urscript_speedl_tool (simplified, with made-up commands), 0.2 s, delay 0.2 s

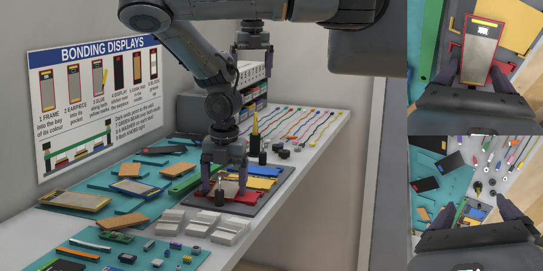R 140 241 1550, 0 100 0, 98 0 19, 94. L 50 457 1179, 2 100 7, 96 0 -26, 78. Base. Camera 476, 0 27 96, 100 0 0

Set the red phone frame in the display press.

right: speedl(in_tool([0.000, 0.000, 0.000, 0.00, 0.00, 0.00]), a=5)
right: rq_move(0)
left: speedl(in_tool([0.001, 0.001, -0.011, -0.01, -0.01, 0.00]), a=5)
left: rq_move(93)
set_base([0.000, 0.000, 0.00])
